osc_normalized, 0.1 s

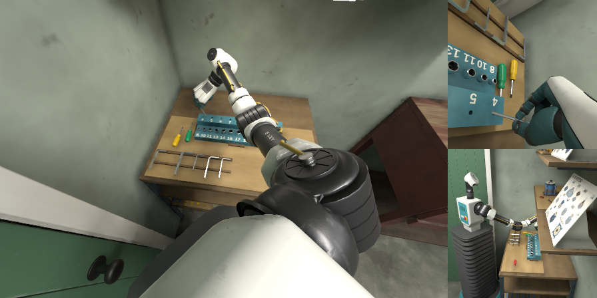R 571 -389 124, 42 8 -90, -15 99 2, 0, tips 16 39 124, 16 55 125, 7 44 68, -10 41 61, -21 40 54. Base. Head -43 55. Camera 45 -54 658, 42 -38 -83, -68 -74 0

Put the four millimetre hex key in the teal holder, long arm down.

[0.013, 0.009, -0.014, 0.010, -0.009, -0.007, 1.00, 0.000, 0.000, 0.000, 0.000, 0.000, 0.000, 0.000, 0.000, 0.000, 0.000, 0.000, 0.000, 0.000, 0.000, 0.000, 0.000, 0.000, 0.000, 0.000, 0.000]
